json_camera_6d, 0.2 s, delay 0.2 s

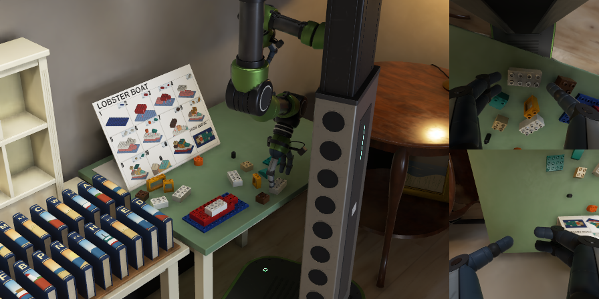R 132 -281 2360, 0 86 52, -64 39 -66, 30, tips 0 -24 130, 12 23 131, -12 23 131. L 170 85 2154, -1 86 52, -51 44 -74, 73, tips 0 46 145, 12 -44 147, -12 -45 146. Base. Camera 1967, 1 -86 -51
{"right": {"position": [0.132, -0.281, 2.360], "rotation": [0.767, 0.333, -0.548, -0.641, 0.394, -0.659], "gripper": 0.030, "thumb": [0.000, -0.024, 0.130], "index": [0.012, 0.023, 0.131], "middle": [-0.012, 0.023, 0.131]}, "left": {"position": [0.170, 0.085, 2.154], "rotation": [0.863, 0.269, -0.429, -0.506, 0.442, -0.741], "gripper": 0.073, "thumb": [0.000, 0.046, 0.145], "index": [0.012, -0.044, 0.147], "middle": [-0.012, -0.045, 0.146]}, "base": [0.000, 0.000, 0.000]}

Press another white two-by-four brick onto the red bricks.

{"right": {"position": [0.132, -0.281, 2.360], "rotation": [0.767, 0.333, -0.548, -0.641, 0.394, -0.658], "gripper": 0.030, "thumb": [0.000, -0.024, 0.129], "index": [0.012, 0.023, 0.131], "middle": [-0.012, 0.023, 0.130]}, "left": {"position": [0.170, 0.104, 2.166], "rotation": [0.863, 0.259, -0.435, -0.506, 0.439, -0.743], "gripper": 0.074, "thumb": [0.000, 0.046, 0.145], "index": [0.012, -0.045, 0.146], "middle": [-0.012, -0.045, 0.146]}, "base": [0.000, 0.000, 0.000]}
